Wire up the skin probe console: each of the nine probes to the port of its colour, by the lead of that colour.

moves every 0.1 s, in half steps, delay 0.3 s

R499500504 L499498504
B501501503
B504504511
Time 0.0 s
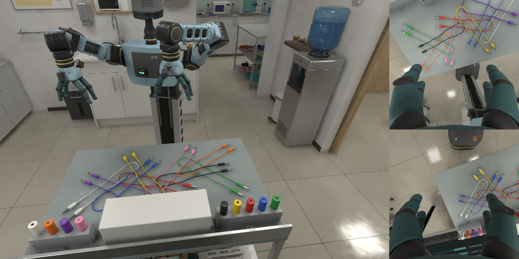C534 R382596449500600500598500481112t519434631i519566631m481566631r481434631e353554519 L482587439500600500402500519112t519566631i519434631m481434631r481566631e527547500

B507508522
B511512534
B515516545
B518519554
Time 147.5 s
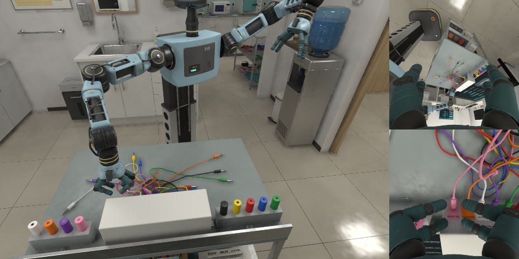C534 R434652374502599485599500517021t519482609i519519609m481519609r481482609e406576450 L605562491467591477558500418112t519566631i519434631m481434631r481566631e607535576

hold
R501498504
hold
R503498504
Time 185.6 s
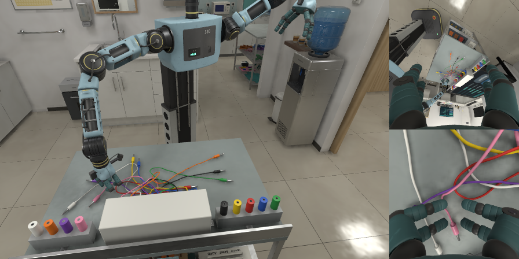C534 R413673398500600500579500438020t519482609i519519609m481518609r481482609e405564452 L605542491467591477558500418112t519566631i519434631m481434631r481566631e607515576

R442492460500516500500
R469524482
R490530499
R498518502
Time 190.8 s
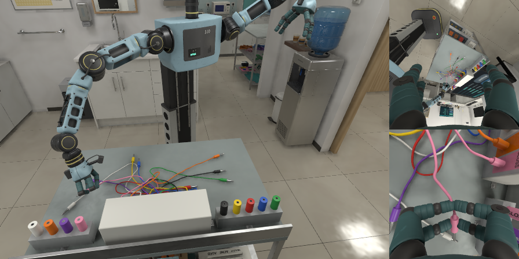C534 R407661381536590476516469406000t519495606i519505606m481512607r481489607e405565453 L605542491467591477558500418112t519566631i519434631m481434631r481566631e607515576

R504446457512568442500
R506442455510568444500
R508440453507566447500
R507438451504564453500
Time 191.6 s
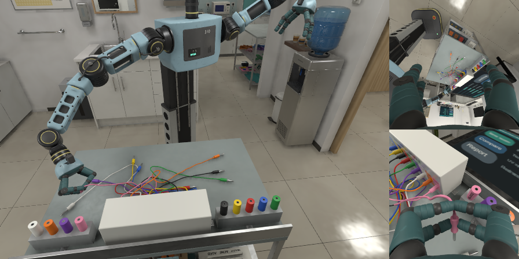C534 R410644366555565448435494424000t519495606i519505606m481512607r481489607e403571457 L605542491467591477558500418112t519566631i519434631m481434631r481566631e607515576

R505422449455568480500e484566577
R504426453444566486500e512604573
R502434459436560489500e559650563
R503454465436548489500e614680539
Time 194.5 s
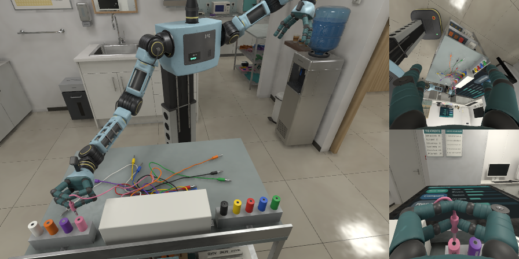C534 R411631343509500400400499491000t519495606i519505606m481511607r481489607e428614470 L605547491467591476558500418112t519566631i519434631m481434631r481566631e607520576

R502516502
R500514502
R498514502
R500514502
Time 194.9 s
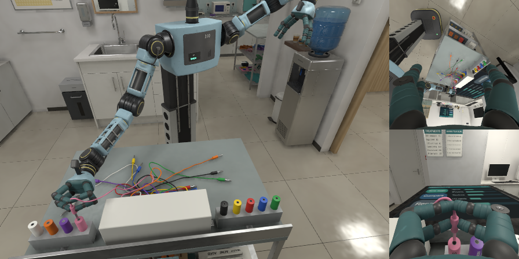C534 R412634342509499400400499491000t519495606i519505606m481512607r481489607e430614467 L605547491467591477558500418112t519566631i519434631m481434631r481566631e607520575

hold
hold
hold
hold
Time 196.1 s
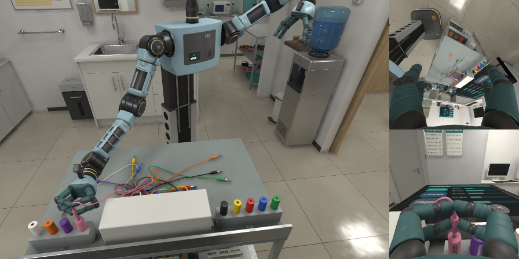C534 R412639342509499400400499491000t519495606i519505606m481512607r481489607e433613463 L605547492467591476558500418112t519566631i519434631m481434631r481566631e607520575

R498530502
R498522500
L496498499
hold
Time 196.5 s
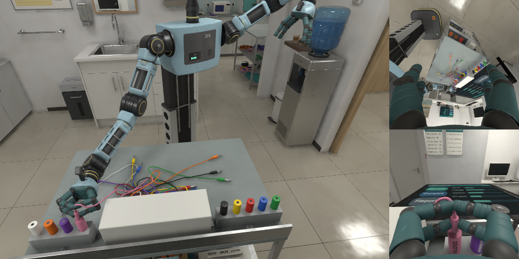C534 R412642343509499400400499491000t519495606i519505606m481512607r481490607e434612461 L606547492467591476558500418112t519566631i519434631m481434631r481566631e607520575

hold
hold
hold
R500508502t500512489i500482481m500479480r500520480
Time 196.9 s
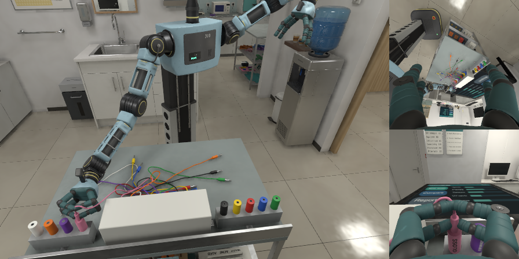C534 R412643342509499400400499491000t519495606i519505606m481512607r481490607e434611460 L606547492467591476558500418112t519566631i519434631m481434631r481566631e607520575

R500502502t500503496i500492492m500488490r500511490
Rt500491502i500507501m500501500r500498500
Rt500487503i500513503m500506502r500493502
Rt500487503i500515503m500507502r500492502
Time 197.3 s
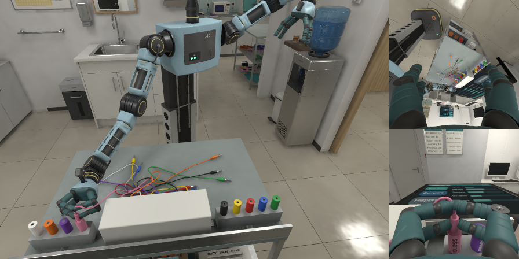C534 R412643342509499400400499491000t519495606i519505606m481512607r481490607e434611460 L606547492467591476558500418112t519566631i519434631m481434631r481566631e607520575

R499498506t500490502m500506502r500493502
R497492519498500500500t500493501i500505501m500503501r500496501
R495488537498500502500i500501500r500499500
R494486559498498512500i500499500m500499500r500501500
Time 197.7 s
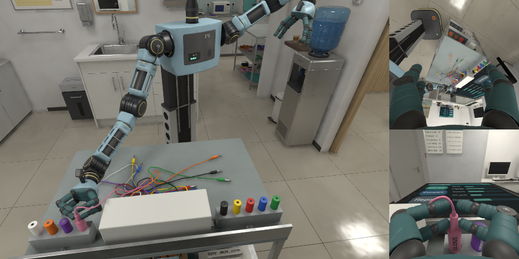C534 R412644342509500400400499491014t519484609i519514608m481516608r481484608e434612461 L605547491467591477558500418112t519566631i519434631m481434631r481566631e607520575

R491480580497496525500t500500501
R483474599492490547500t500503500e469530609
R475468612487486568500t500504500e467520612
R468466621479486584500e480516606
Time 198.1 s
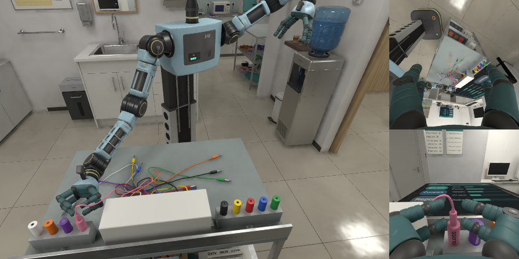C534 R411642347509500400400497491025t519478609i519519609m481519609r481481609e433616468 L605547491467591477558500418112t519566631i519434631m481434631r481566631e607520576

R463468626474490588500e501514599
R461478628472500591500e523516594
R461486628474508590500e539516590
R461500627484518589500e547512592
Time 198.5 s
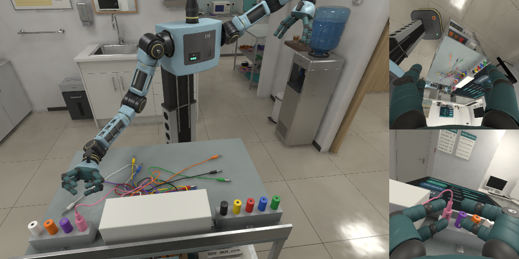C534 R407637367516498401411457486021t519481610i519518609m481518609r481482609e428620491 L605547491467591477558500418112t519566631i519434631m481434631r481566631e607520575

R462514622498522587500
R464528608521522580500
R468538591540520569500
R475536566547514550500
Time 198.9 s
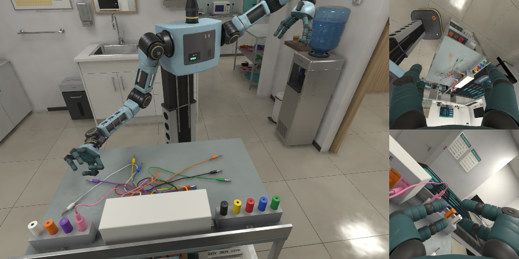C534 R401635386515494401439421496020t519481609i519518609m481518609r481482609e433622503 L605547491467591477558500418112t519566631i519434631m481434631r481566631e607520575

R482530545547510534500e412430577
R490524528541506521500
R495520519536502513500e409430531
R498516514534500510500e453462511
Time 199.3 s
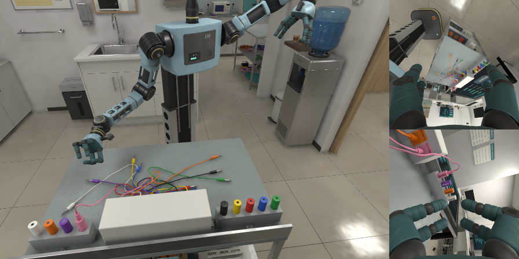C534 R396641402502516401476404484020t519481609i519518609m481518609r481482609e433618521 L605547492467591477558500418112t519566631i519434631m481434631r481566631e607520575

R498516512537500507500
R495524511553500507500
R491532511569500505500
R489536512583498503500
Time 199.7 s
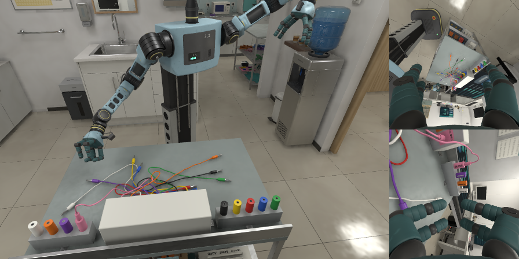C534 R395646406497540408486409461020t519481609i519518609m481518609r481482609e418607528 L605547491467591477558500418112t519566631i519434631m481434631r481566631e607520575

R487538510589498502500
R489538506593496499500
R492538503594496497500
R496536499592496495500
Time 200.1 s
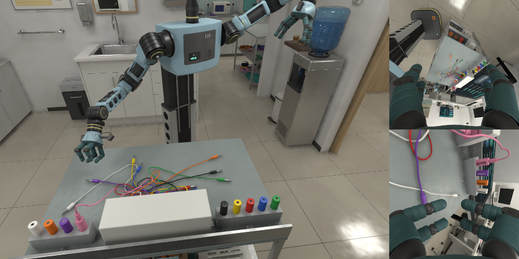C534 R394651408496567426488426433020t519481609i519518609m481518609r481482609e415608522 L605547492467591476558500418112t519566631i519434631m481434631r481566631e607520575

R498536498586496494500
R498536498562496495500
R498534500538498499500
R499526504
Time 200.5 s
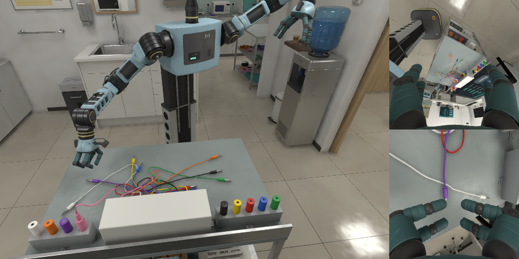C534 R393659409498596471490471405020t519481609i519518609m481518609r481482609e403602501 L605547491467591476558500418112t519566631i519434631m481434631r481566631e607520575

hold
hold
hold
hold
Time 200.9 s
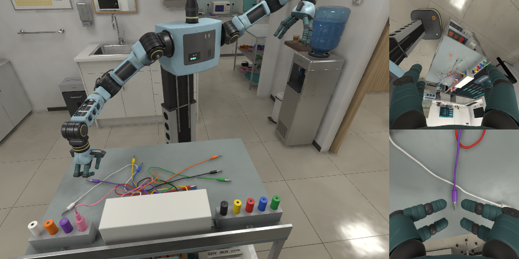C534 R393665409500600499491499400020t519481609i519518609m481518609r481482609e402598485 L605547491467591477558500418112t519566631i519434631m481434631r481566631e607520575

hold
hold
R490522499t500497500i500503501m500503500r500497500
R482544498
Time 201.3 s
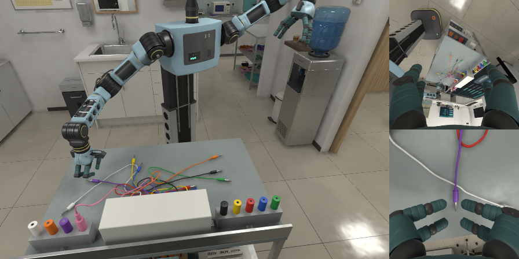C534 R393666409500600500491500400020t519481609i519518609m481518609r481482609e402598485 L605547491467591476558500418112t519566631i519434631m481434631r481566631e607520575

R482564498502500500500i500503500m500503500
R488566500
R494556501
R498540502
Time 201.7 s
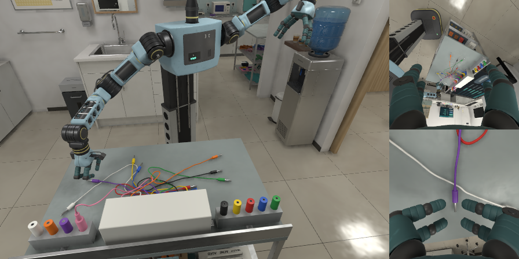C534 R391669409500600500491500400024t519480610i519520609m481519609r481480609e402599483 L605547491467591477558500418112t519566631i519434631m481434631r481566631e607520575

R508520503
R518508502
R530500500
R538500499
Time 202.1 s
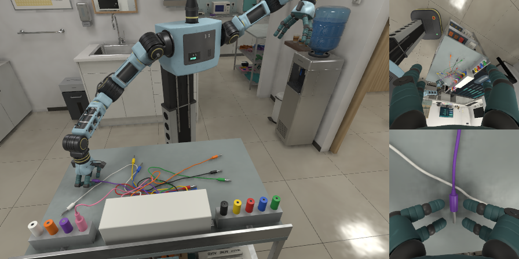C534 R390680409500600501491501400026t519479610i519521609m481521609r481479609e406601480 L605547491467591477558500418112t519566631i519434631m481434631r481566631e607520575

R542502498
R540504497
R528506498
Ri500500501
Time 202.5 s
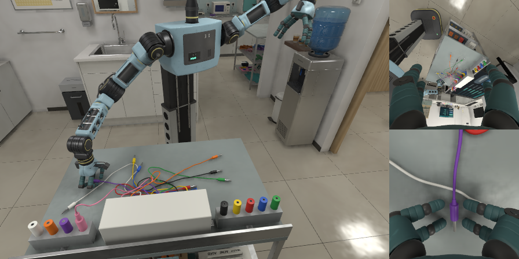C534 R394680408500600500491500400026t519479610i519521609m481521609r481479609e406602480 L605547491467591476558500418112t519566631i519434631m481434631r481566631e607520575

hold
hold
Rm500501501
Rm500502501
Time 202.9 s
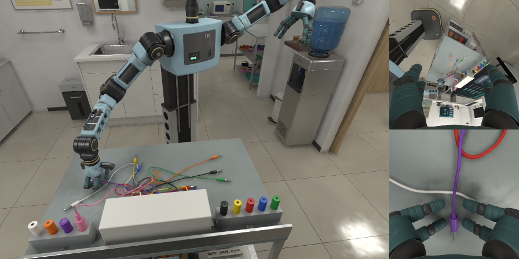C534 R399680408500600500491500400025t519479609i519521608m481520609r481479609e407603480 L605547492467591476558500418112t519566631i519434631m481434631r481566631e607520575

Rt500505500i500496501m500496501r500505500
R501504504
Rt500505500i500496500
R499504504t500505500i500496500m500495500r500505500
Rt500505500i500496500m500495500r500505500
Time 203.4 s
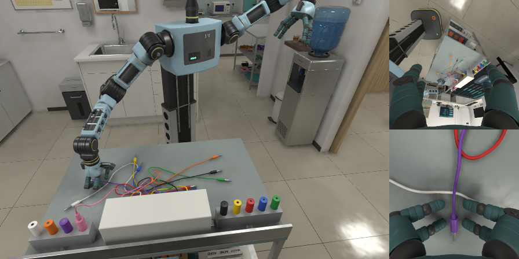C534 R399680408500600500491500400022t519481609i519519609m481519609r481481609e407603480 L605547492467591476558500418112t519566631i519434631m481434631r481566631e607520575

Ri500496501
Rt500505500i500496501m500500501r500500501
Rt500505500i500496501
Rt500505500i500496501r500499500
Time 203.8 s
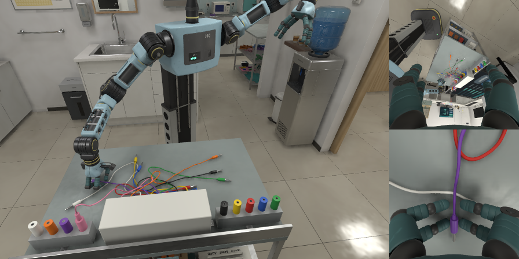C534 R399680408500600500491500400011t519487609i519515608m481514608r481486609e407603480 L605547491467591476558500418112t519566631i519434631m481434631r481566631e607520575

Rt500505500i500496501m500501500
Rt500505500i500496501
Rt500505500i500501501
Rt500503500
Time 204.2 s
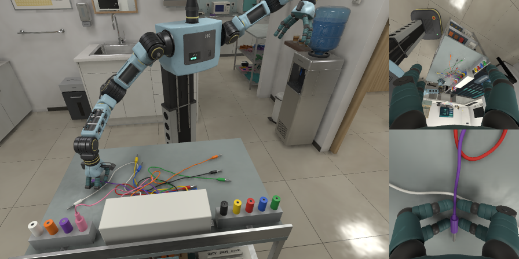C534 R399680408500600500491500400002t519493609i519511608m481514609r481486609e407603480 L605547491467591476558500418112t519566631i519434631m481434631r481566631e607520575

Rt500506494i500490493m500489493r500511493
Rt500512488i500480483m500479483r500520483
Rt500516482i500475473m500475474r500524474
Rt500515485i500477476m500477476r500523476
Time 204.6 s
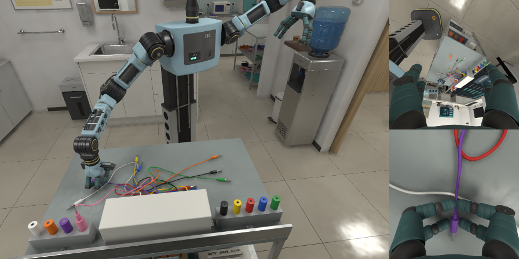C534 R399680408500600500491500400000t519496610i519511609m481515609r481486609e407603480 L605547492467591476558500418112t519566631i519434631m481434631r481566631e607520575

hold
Ri500479478
Rm500478477r500522477
R498496502
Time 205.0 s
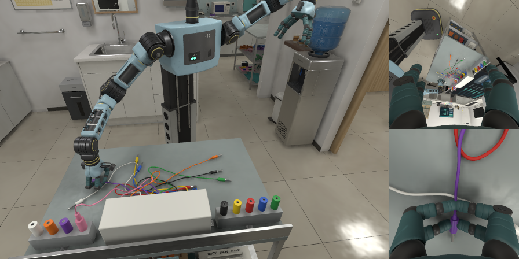C534 R399681408500600500491500400000t519498607i519507606m481511607r481489607e407603480 L605547491467591477558500418112t519566631i519434631m481434631r481566631e607520575

R498486502
R498470502
R498450502
R500442502
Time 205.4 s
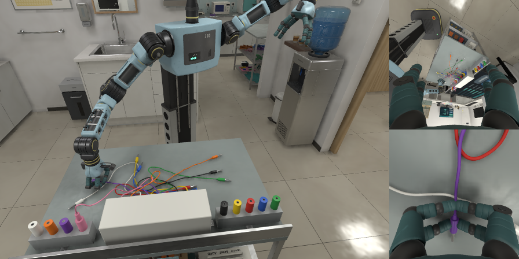C534 R399680408500600501491501400000t519498607i519507606m481511607r481489607e407603480 L605547491467591477558500418112t519566631i519434631m481434631r481566631e607520575

R500442502
R500456502
R500472502
R498488502
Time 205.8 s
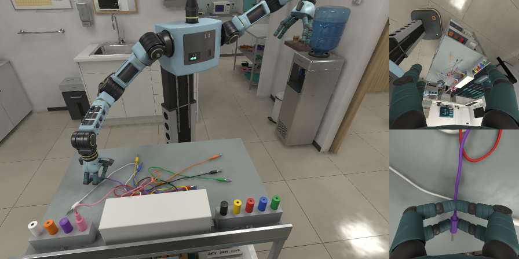C534 R399673408500600500491500400000t519498607i519507606m481511607r481489607e405602482 L605547491467591477558500418112t519566631i519434631m481434631r481566631e607520575

hold
hold
hold
R500480502496504499500
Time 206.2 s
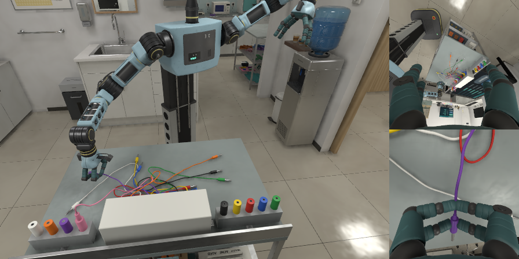C534 R399668408500600500491500400000t519498607i519507606m481511607r481489607e404600483 L605547491467591477558500418112t519566631i519434631m481434631r481566631e607520575

R502460498490510497500
R504444485473524496500
R508436471455540494500
R510432452442550490500
R510426438435556485500
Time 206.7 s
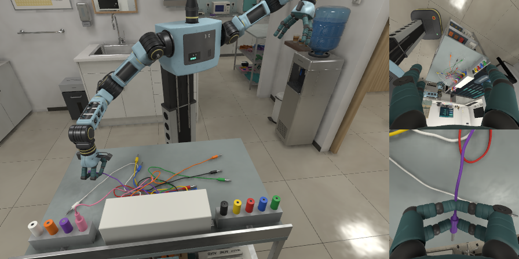C534 R399666407501600498489499401000t519498607i519507606m481511607r481489607e403600484 L605547491467591477558500418112t519566631i519434631m481434631r481566631e607520575

R510426426430554477500
R509426418427552472500e548546526
R506426414427548466500
R504426411428544461500
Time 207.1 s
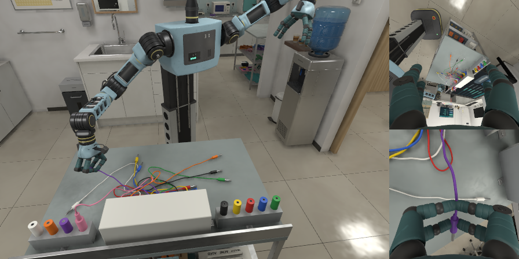C534 R401655400502595469464472411000t519498607i519507606m481511607r481489607e406605493 L605547491467591477558500418112t519566631i519434631m481434631r481566631e607520575

R501426407429538455500
R499426403428532449500
R498424399432526443500
R494424396433522439500
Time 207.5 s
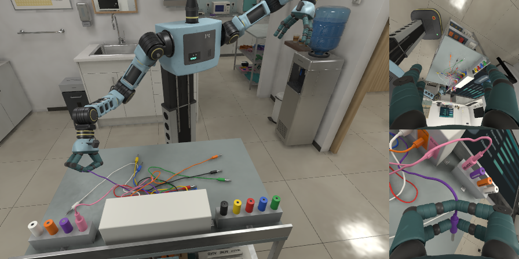C534 R402642384504574433434451442000t519498607i519507606m481511607r481489607e414613496 L605547491467591477558500418112t519566631i519434631m481434631r481566631e607520575

R489426392438516434500
R485432391444512429500
R484448397450506430500
R487470409459502437500
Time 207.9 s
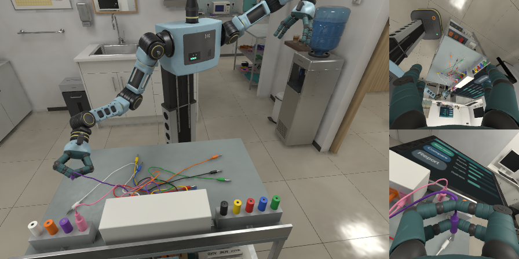C534 R402628367509541409413460473000t519498607i519507606m481511607r481489607e424618488 L605547491467591476558500418112t519566631i519434631m481434631r481566631e607520575

R494496430472500457500
R501512451485500478500
R503514475
R503506492
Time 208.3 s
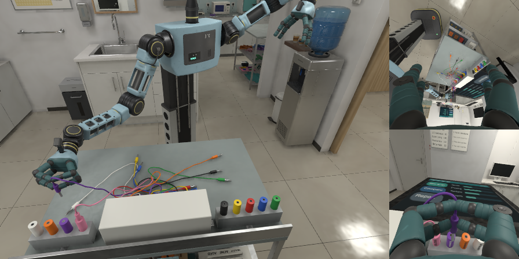C534 R400619349515508401402491484000t519498607i519507606m481511607r481489607e429615470 L605547491467591476558500418112t519566631i519434631m481434631r481566631e607520576

hold
R500498502
hold
hold
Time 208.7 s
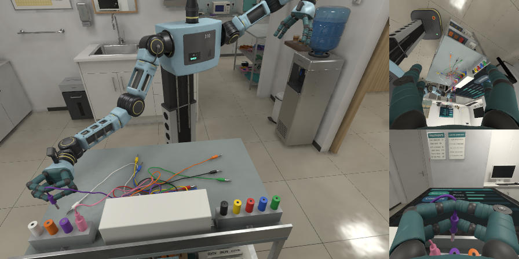C534 R400621342516500401401500484000t519498607i519507606m481511607r481489607e432611461 L605547491467591477558500418112t519566631i519434631m481434631r481566631e607520576

R500504502 L501504504
R500516502e500518498 L501518504e500518498
R501534504e500536500 L501536504e500536498
R501546504e500550500 L501550504e500550498
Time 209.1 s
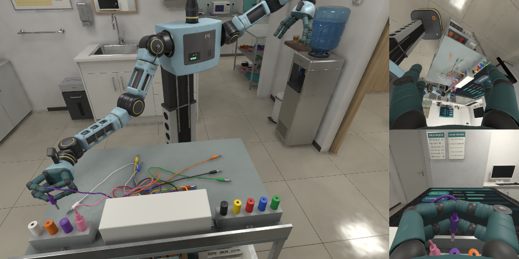C534 R400621342516500401401500484000t519498607i519507606m481511607r481489607e432611461 L605547491467591477558500418112t519566631i519434631m481434631r481566631e607520576

R500548502e500552500 L500550502e500552498
R500538502e500544498 L498538502e500542498
L499520504
L499506504
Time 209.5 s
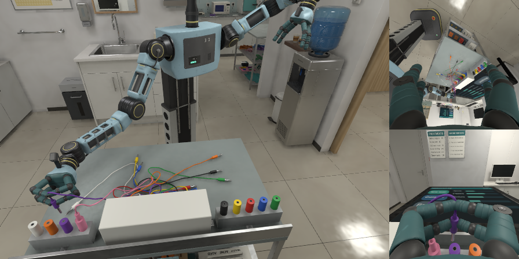C534 R400627342516500401401500484000t519498607i519507606m481511607r481489607e432615461 L605553491467591477558500418112t519566631i519434631m481434631r481566631e607525576

hold
hold
hold
R501506496501500508500
